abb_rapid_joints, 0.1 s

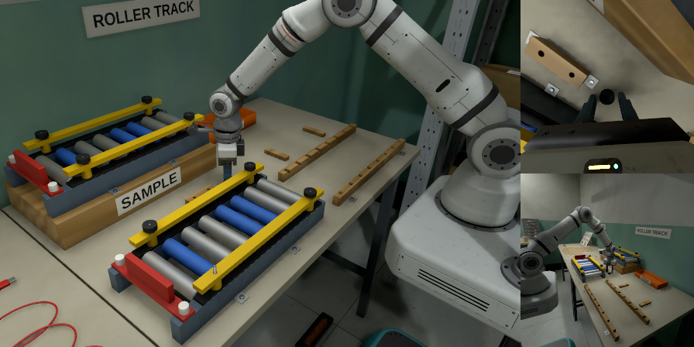R joints -19 49 90 0 41 -27, 624 195 28, 0 0 -100, 72 -69 0, 40. Torso joints 539. Base. Camera -51 850 622, 55 -65 -52, -75 -66 2
MoveAbsJ [-19.1,48.6,90.4,0.1,40.7,-27.1], vmax, fine, tool0;
g_MoveTo 39.7;
Set_torso [539.5];
Set_base [0.0,0.0,0.0];

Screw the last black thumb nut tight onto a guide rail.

MoveAbsJ [-19.1,49.6,90.6,0.1,39.5,-27.0], vmax, fine, tool0;
Set_base [0.0,-0.1,0.0];
